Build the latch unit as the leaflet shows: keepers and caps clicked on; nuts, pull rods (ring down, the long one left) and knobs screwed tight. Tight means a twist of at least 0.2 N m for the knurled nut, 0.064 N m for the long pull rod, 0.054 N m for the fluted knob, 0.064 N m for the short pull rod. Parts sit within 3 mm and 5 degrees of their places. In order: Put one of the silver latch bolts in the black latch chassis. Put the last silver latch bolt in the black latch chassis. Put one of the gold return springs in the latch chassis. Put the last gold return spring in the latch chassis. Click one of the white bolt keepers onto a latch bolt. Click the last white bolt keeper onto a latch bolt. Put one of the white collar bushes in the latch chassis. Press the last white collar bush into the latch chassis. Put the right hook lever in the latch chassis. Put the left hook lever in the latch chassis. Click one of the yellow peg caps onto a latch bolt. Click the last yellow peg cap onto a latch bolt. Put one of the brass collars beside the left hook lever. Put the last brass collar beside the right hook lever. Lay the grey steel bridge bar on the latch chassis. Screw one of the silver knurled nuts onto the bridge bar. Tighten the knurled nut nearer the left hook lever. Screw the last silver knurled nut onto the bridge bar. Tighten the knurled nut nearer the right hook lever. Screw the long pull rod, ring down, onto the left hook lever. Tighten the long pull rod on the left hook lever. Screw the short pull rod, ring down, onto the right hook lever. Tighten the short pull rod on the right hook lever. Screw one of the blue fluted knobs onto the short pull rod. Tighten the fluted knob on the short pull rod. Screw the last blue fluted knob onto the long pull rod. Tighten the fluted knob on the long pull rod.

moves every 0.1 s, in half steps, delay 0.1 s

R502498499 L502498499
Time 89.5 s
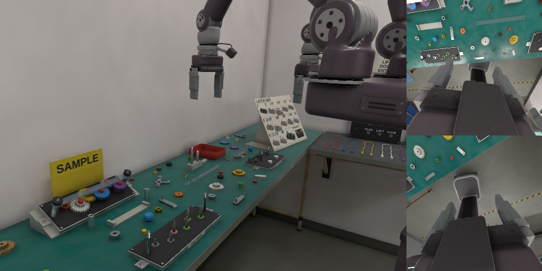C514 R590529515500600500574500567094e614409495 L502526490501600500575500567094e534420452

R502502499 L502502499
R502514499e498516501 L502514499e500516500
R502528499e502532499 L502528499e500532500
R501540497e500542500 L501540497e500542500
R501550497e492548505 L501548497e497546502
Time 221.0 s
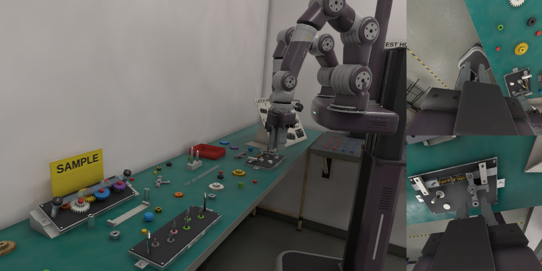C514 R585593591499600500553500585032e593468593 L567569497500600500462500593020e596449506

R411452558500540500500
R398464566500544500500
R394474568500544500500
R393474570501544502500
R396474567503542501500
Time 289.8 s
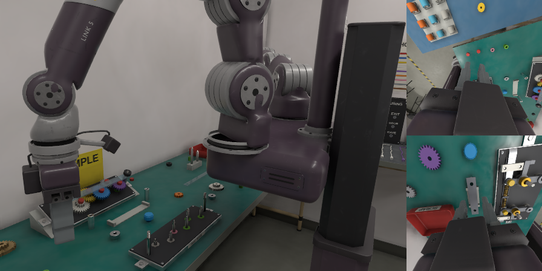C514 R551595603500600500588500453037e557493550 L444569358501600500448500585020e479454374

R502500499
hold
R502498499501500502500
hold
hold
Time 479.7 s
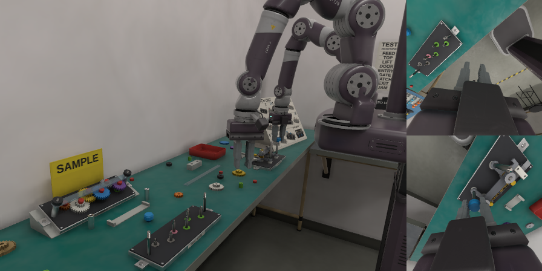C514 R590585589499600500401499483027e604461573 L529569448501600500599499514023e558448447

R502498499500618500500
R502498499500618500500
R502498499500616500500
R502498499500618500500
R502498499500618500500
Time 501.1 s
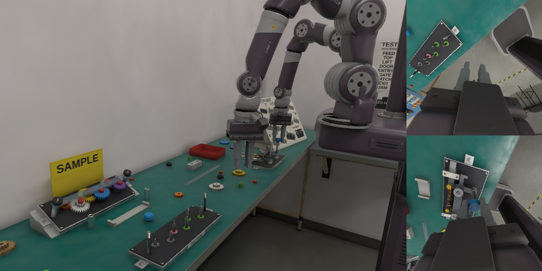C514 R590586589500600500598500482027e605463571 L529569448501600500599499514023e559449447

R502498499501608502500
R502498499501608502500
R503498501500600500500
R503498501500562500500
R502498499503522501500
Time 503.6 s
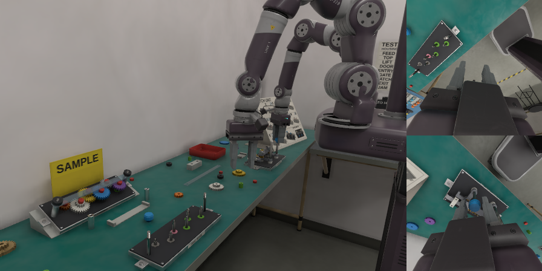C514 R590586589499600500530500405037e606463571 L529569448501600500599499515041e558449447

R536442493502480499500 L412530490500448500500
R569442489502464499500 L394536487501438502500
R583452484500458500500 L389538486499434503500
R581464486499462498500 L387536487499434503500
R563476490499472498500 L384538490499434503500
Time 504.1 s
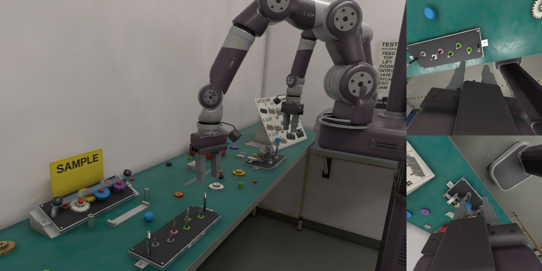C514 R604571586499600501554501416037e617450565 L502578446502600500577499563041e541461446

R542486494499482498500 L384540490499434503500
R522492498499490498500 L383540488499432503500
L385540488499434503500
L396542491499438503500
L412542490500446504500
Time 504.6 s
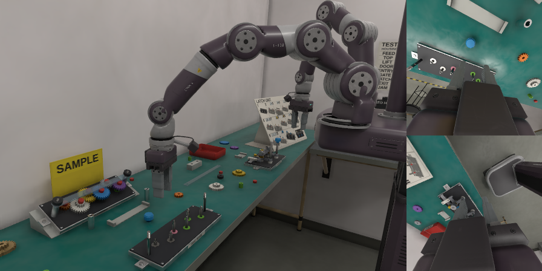C514 R611568585499600500563501423037e624446563 L471590443503600500526499596041e524485444

L446540494500464504500
L477534498500480504500
R504500500 L493518500
L500504500499498503500
hold
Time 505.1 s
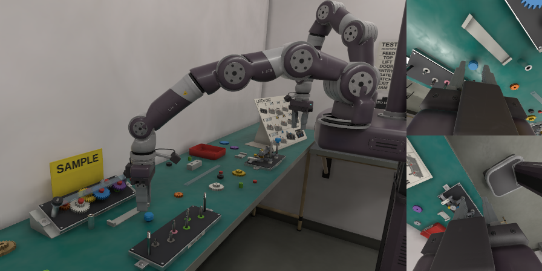C514 R611569585500600500563500423037e624446563 L460599442501600501502499600041e518503443

hold
hold
hold
L503496501
hold
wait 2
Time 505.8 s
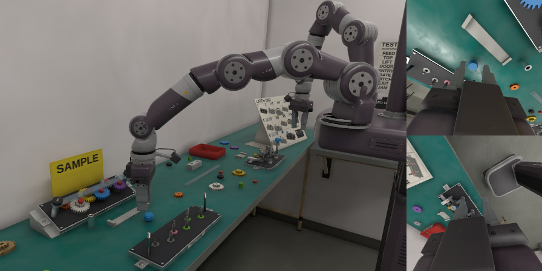C514 R611569585500600500563500423037e624446563 L460598442501600500502500600041e518503444

L514518500
L525538498
L521546499
L507540500
L502524499
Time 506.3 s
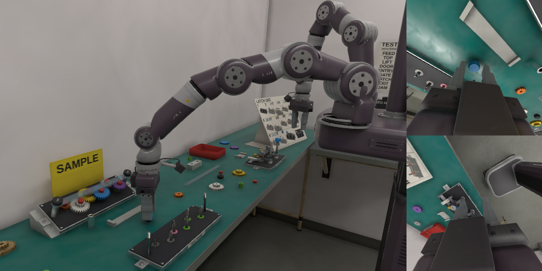C514 R611569585500600500563500423037e624446563 L464606442501600500502500600041e518506443

L502508499
hold
hold
L503496501498500501494
hold
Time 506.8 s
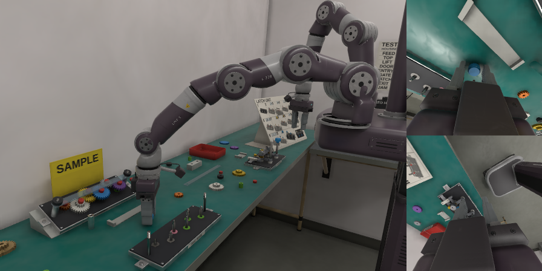C514 R611569585500600500563500423037e624446563 L464609442501600500502500600041e518509443

L503498501500500500494
L502498499
L502498499500500500494
hold
L503498501500500500494
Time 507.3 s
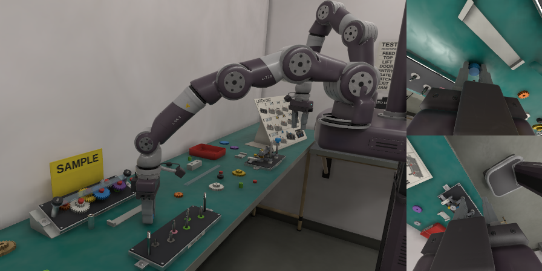C514 R611569585500600500563500423037e624446563 L464609442501600500502500600027e518509444

hold
R504496502 L502492499500500500494
R519488511500508500500 L500458500
R539480527500518500500 L506422506
R563482545500528500500 L534422535500488500500
R581490559500534500500 L563440569500478500500
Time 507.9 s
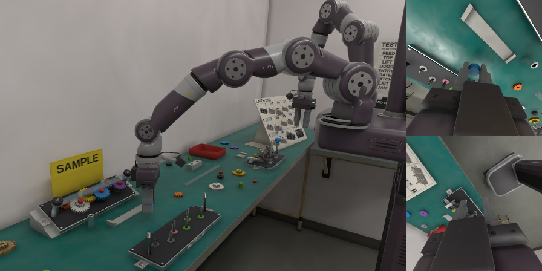C514 R617566589500600500556501417037e627445563 L464598443500600500501500600027e519501444

R590498568500536500500 L580460587502474499500
R588500569502536499500 L585474590501472497500
R581504559501532497500 L586482592501470497500
R570508550501528497500 L584484593502472499500
R549514535501522497500 L586482592502472499500
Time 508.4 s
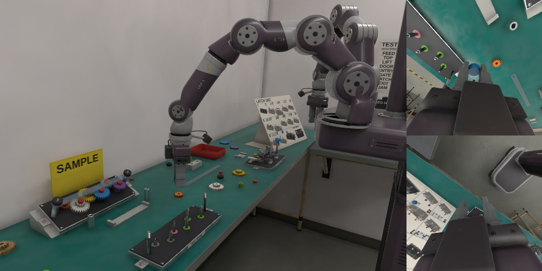C514 R637566605499600500530500405037e641447571 L483591464500600499478501598027e528480457

R530516521502514499500 L586482592502472496500
R514510507502508499500 L585482590502472496500
L585484590502470499500
L585482590502472499500
L585482590502472499500
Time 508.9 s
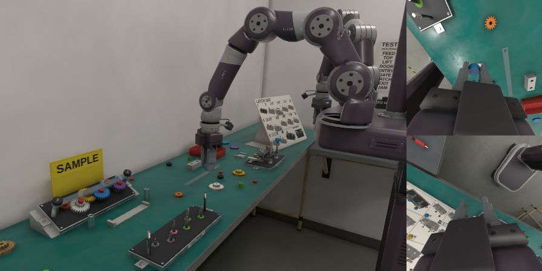C514 R644569610500600500518500402037e645450576 L508586491500600499451501587027e540471473

L586482592502472499500
L586484592503472498500
L585484590503472498500
L585482590502472499500
R501498497 L586482592501470497500
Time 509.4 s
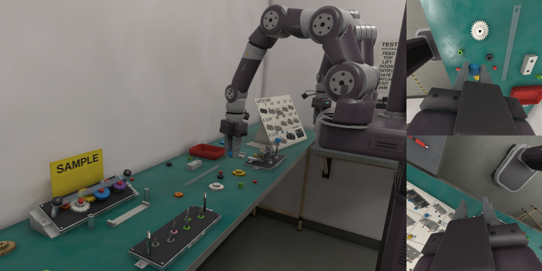C514 R644569610500600500518500402037e645450576 L531581516499600499430500572027e555466487

L586482592503470498500
L585482590503472498500
R501498497 L585482590502472499500
L585482590502472499500
L586482592502472499500
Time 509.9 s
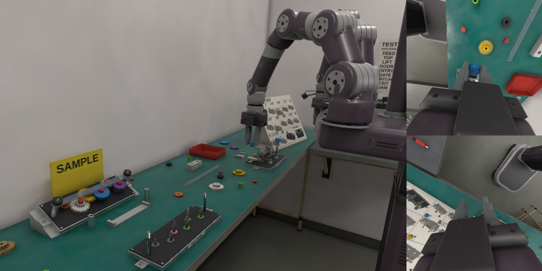C514 R645569610500600500518500402037e644450576 L553577541499600498414500551027e570466500

L585484590503472498500
L584484589503472498500
L577490581502474499500
L566498569502478499500
L544508546502486499500
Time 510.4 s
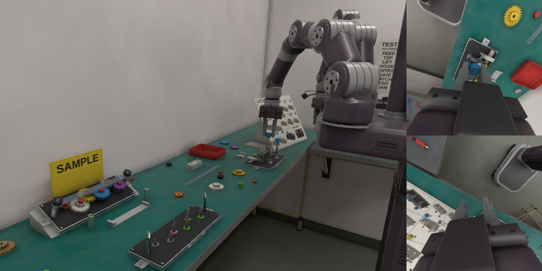C514 R645569610500600500518500402037e644450576 L575574564500600498404500528027e583472511

L521516522502492499500
L508512505
L502502499502498499500
hold
hold
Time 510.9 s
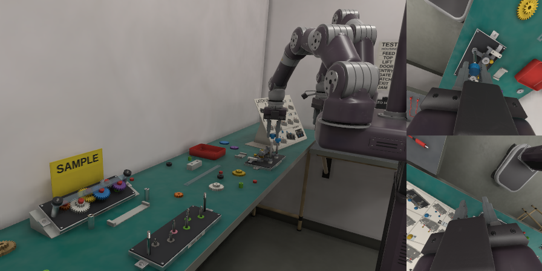C514 R644569610500600500518500402037e644450576 L579576569501600499403501522027e586477515

hold
hold
hold
R500496496 L500498496
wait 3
L501502497
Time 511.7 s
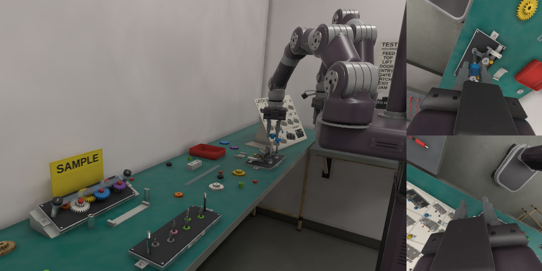C514 R644568610500600500518500402037e644450576 L579576569501600499402501522027e586477515

L500506496
L500506496
L500506496
L501504497
L501502497
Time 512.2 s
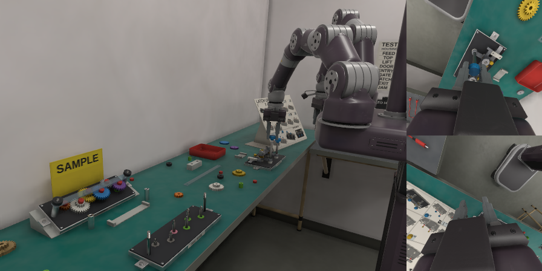C514 R644568610500600500518500402037e644450576 L579578568501600499402501522027e586478515

L501502497
L501502497
hold
hold
L501502497501548502500
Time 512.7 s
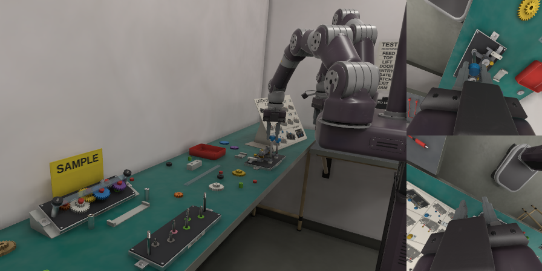C514 R644568610500600500518500402037e644450576 L579579569500600499402501522027e586478515

L501502497501598502500
L501502497500616500500
L499502498500616500500
L499502498500616500500
L501502497500618500500
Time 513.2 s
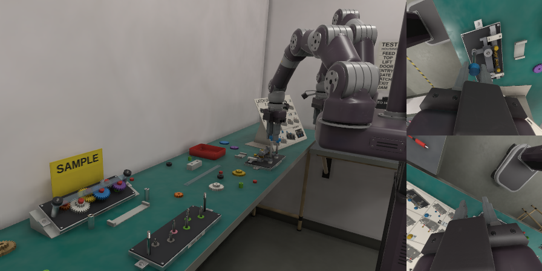C514 R644568610500600500518500402037e644450576 L579579569500600499457501590027e586478515

L501502497500618500500
L499502498500618500500
L499502498502618499500
L499502498502616499500
L501502497501618502500
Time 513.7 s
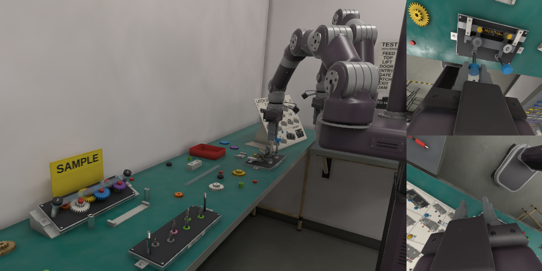C514 R644568610500600500518500402037e644450576 L579579568501600499561500580027e586478515

L501502497501618502500
L499502498500618500500
L500502500500618500500
L502502499500618500500
L501502497500618500500
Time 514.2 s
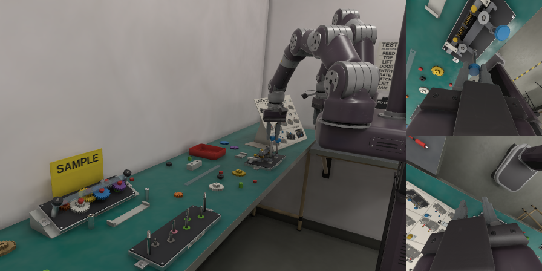C514 R644568610500600500518500402037e644450576 L579579569500600499598500482027e586478515

L501502497500616500500
L501502497502616499500
L501502497502618499500
L501502497501618502500
L502502499501618502500
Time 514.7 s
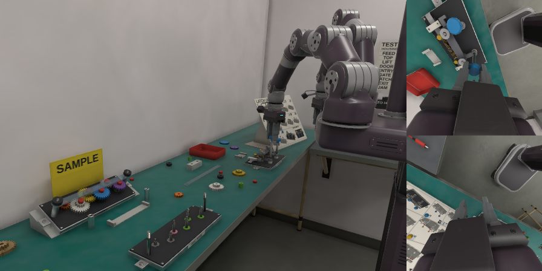C514 R644568610500600500518500402037e644450576 L579579569501600499529499404027e585478515

L502502499500618500500
L502502499502618499500
L501502497502618499500
L501502497502618499500
L501502497500610500500
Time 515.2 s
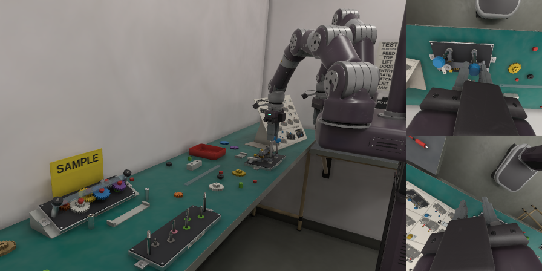C514 R644568610500600500518500402037e644450576 L579579569500600499428500431027e586478515

L501502497501568502500
L501502497502524499500
L501502497502506499500
hold
L501498497500500500500
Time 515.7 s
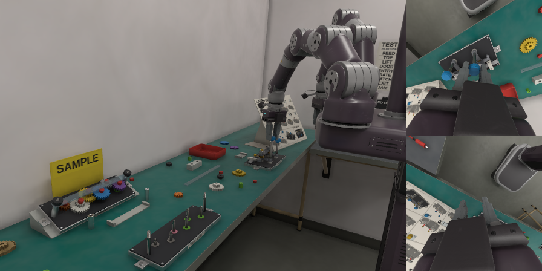C514 R644568610500600500518500402037e644450576 L579579569500600499406500466027e586478515

hold
hold
hold
L501498497500500500514
L501498497500500500510
hold
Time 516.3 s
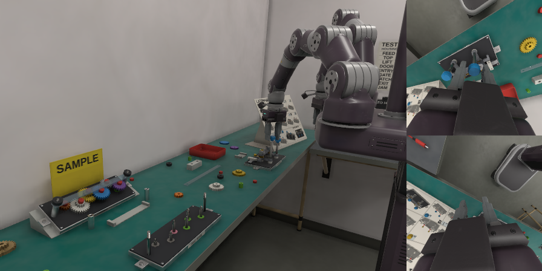C514 R644568610500600500518500402037e644450576 L579579569500600499406500466038e586478515

hold
L501498497500496500500
L501500497500460500500
L501500497501414502500
L502500499501388502500
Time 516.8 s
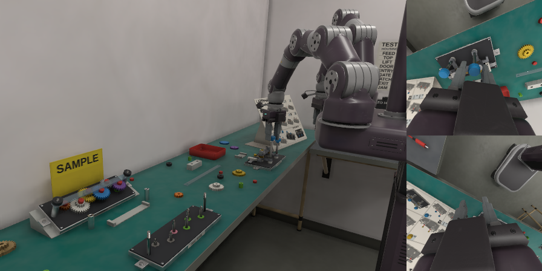C514 R644568610500600500518500402037e644450576 L579579569500600499416500446037e586478515

L503498498500382500500
L501498497500382500500
L501498497500382500500
L501498497500380500500
L501498497500382500500
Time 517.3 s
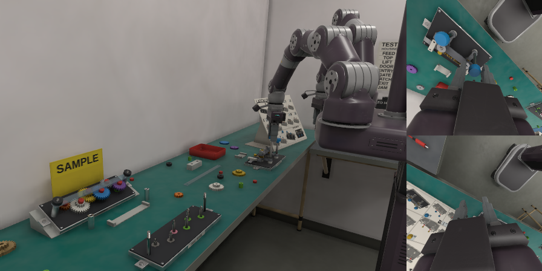C514 R644568610500600500518500402037e644450576 L579579569500600499510499401037e586478515

L501498497500382500500
L501498497500382500500
L501498497500382500500
L501498497500382500500
L501498497500382500500
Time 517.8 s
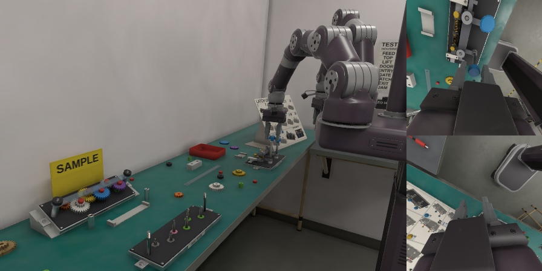C514 R644568610500600500518500402037e644450576 L579579569500600499594500466037e586478515

L501498497500382500500
L501498497500382500500
L501498497500382500500
L501496497500382500500
L501496497502382499500
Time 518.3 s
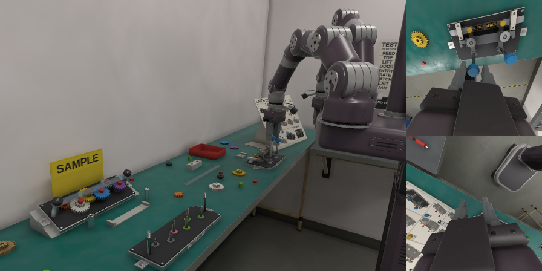C514 R644568610500600500518500402037e644450576 L579579569500600499572501569037e586478516

L501498497502380499500
L501498494500382500500
L501498497500382500500
L501498497500382500500
L501498497500382500500
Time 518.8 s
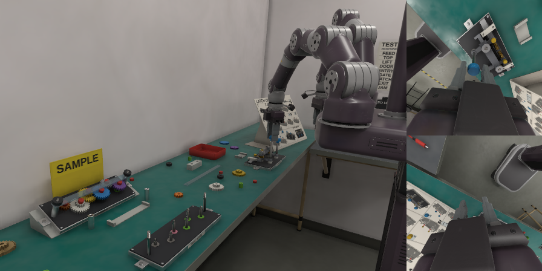C514 R644568610500600500518500402037e644450576 L579579569500600499469501595037e586478515

L501498497500382500500
L501498497500382500500
L501498497500384500500
L501498497501422502500
L501498497501468502500
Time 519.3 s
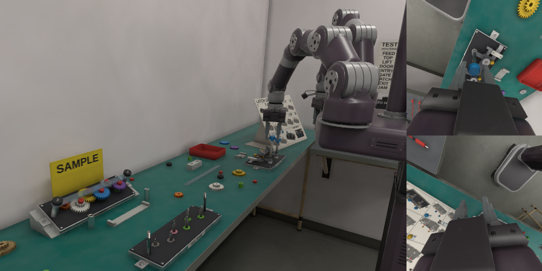C514 R644568610500600500518500402037e644450576 L579579569501600499402501518037e585478515

hold
hold
L501498497500502500495
hold
L501498497500500500495
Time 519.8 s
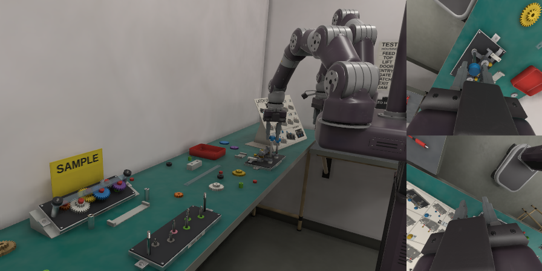C514 R644568610500600500518500402037e644450576 L579579569500600499401500512032e586478515

hold
L501498497500500500495
hold
L501498497500504500495
L501498497500540500500
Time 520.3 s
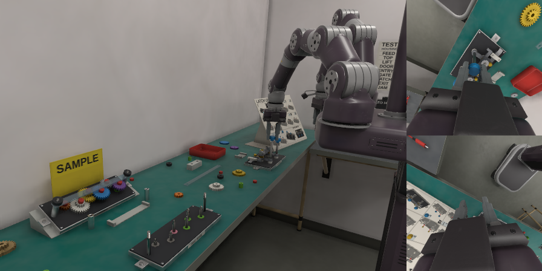C514 R644568610500600500518500402037e644450576 L579579569500600499401500512027e586478515

L501498497500588500504
L501498497500612500500
L501498497500618500500
L501498497500618500500
L501498497502618499500
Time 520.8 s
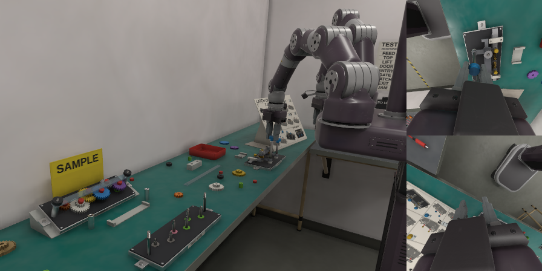C514 R644568610500600500518500402037e644450576 L579579569500600499446501584027e586478515

L501498497502618499500
L501498497500618500500
L502498499500618500500
L502498499500618500500
L501498497501618502500
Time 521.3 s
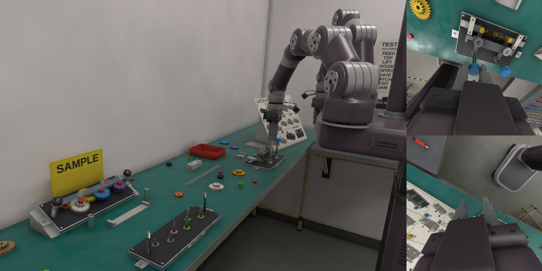C514 R644568610500600500518500402037e644450576 L579579569500600499552500585027e586478515

L501498497500620500500
L499498498500618500500
L499498498500618500500
L501498497500618500500
L501498497500618500500
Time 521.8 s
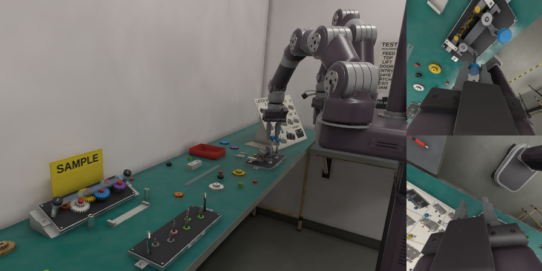C514 R644568610500600500518500402037e644450576 L579579569500600499600500490027e586478516

L501498497502618499500
L501498497502620499500
L501498497500620500500
R501498497 L501498497500618500500
L502498496500618500500
